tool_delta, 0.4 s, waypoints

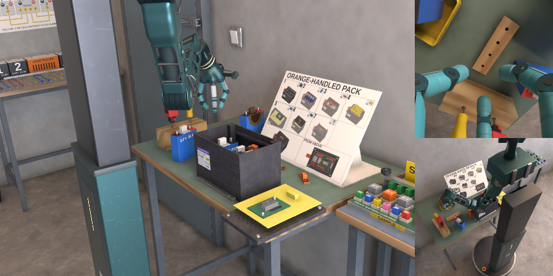R -7 469 1578, 0 100 0, -83 0 -55, 42, tips 0 -30 152, 25 14 152, -25 15 152. Base. Camera 630, -2 35 94, 100 7 0

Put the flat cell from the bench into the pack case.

R512637495501500521501t500500500i500500500m500500500
